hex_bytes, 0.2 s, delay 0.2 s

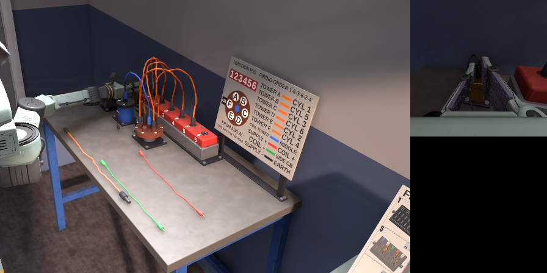R -274 809 1861, 69 7 72, 72 -1 -69, 12. Base. Camera 909, 3 50 87, 100 -7 0

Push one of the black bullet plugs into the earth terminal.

7DC807800800800800FF1800800800
